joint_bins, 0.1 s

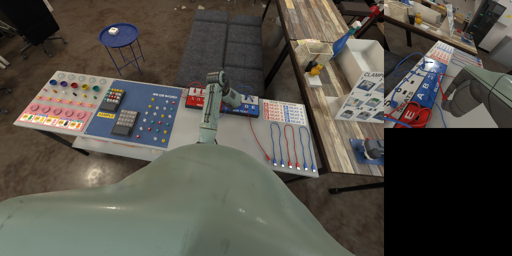R joints -3 25 86 -31 -103 92, 677 -70 134, 21 12 -97, -7 -99 -14, 1, tips 19 41 148, 22 69 150, 8 54 76, -13 52 68. Torso joints 645. Base. Camera 93 14 876, 45 11 -88, 23 -97 0

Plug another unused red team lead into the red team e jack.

125 130 122 130 134 136 0 128 128 128 128 128 128 128 128 128 128 128 128 128 128 128 128
